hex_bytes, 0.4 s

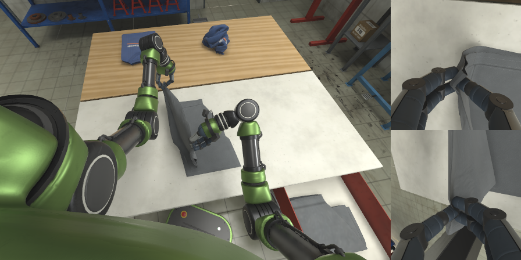R -3 615 281, -50 85 -15, 81 52 26, 0, tips 0 -5 145, 12 3 148, -12 4 147. L -168 673 653, -25 97 -5, 94 25 21, 0, tips 0 7 146, 12 -5 147, -12 -5 147. Base. Head 20 60. Camera 1664, 0 87 50, 100 0 0

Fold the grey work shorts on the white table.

7F25F17ED88881B837FFF8008008008008008008008008008118097F57B47F2803FF6800800800800800800800800800800800800800800
